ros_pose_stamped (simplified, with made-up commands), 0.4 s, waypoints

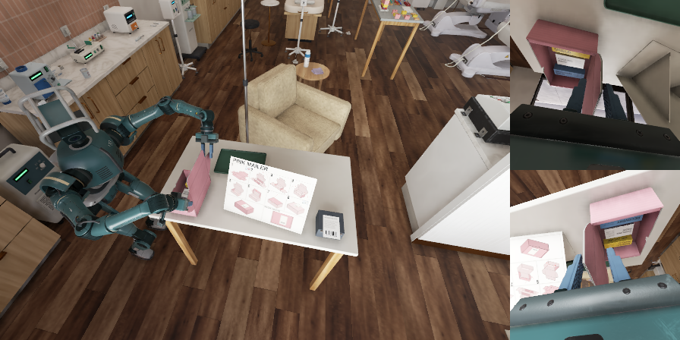R 603 -145 1032, 6 56 -83, -100 3 -5, 40. L 601 154 1035, 8 -57 -82, 100 4 6, 30. Base. Camera 1034 -628 1929, -14 63 -76, 98 21 0
right_pose: {position: {x: 0.6027, y: -0.1447, z: 1.0324}, orientation: {x: -0.672, y: 0.679, z: 0.187, w: 0.229}}
right_gripper: {position: 0.0401}
left_pose: {position: {x: 0.6013, y: 0.1538, z: 1.0346}, orientation: {x: 0.667, y: 0.682, z: -0.185, w: 0.237}}
left_gripper: {position: 0.0300}
base: {forward: 0.0000, left: 0.0000, turn_left: 0.000}

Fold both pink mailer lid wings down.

right_pose: {position: {x: 0.6028, y: -0.1448, z: 1.0323}, orientation: {x: -0.672, y: 0.679, z: 0.187, w: 0.229}}
left_pose: {position: {x: 0.5987, y: 0.1530, z: 1.0347}, orientation: {x: 0.666, y: 0.682, z: -0.185, w: 0.237}}
